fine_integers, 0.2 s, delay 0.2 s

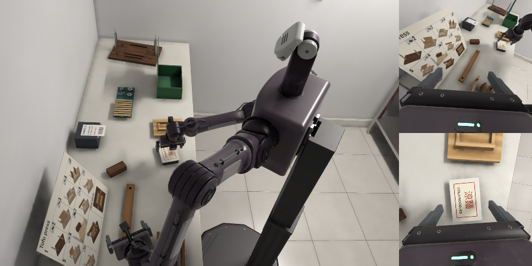R 519 -31 881, 25 -23 -94, -66 -75 1, 110. L 322 520 1094, 66 -45 -60, -52 -85 7, 110. Base. Camera -85 931 2180, 30 -63 -72, -85 -52 10
51918,-3097,88090,27772,-10541,4888,11000,32246,52010,109419,24873,-6520,12067,11000,0,0,0

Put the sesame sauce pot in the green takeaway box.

52101,-3242,87369,27809,-10518,4915,11000,32251,52002,109423,24869,-6532,12083,11000,-6,-2,0
